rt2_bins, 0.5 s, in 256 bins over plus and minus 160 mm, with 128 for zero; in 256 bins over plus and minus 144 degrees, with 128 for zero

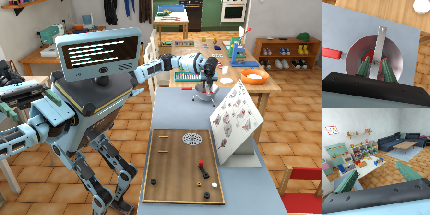R 340 -418 492, 98 -13 -17, -11 -99 9, 110. L 393 689 115, -22 38 -90, 86 50 0, 35. Base. Camera 941 -700 823, -48 71 -51, 84 54 -3

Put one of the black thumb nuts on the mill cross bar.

0 128 128 128 128 128 128 0 139 65 152 127 122 120 174 128 128 128
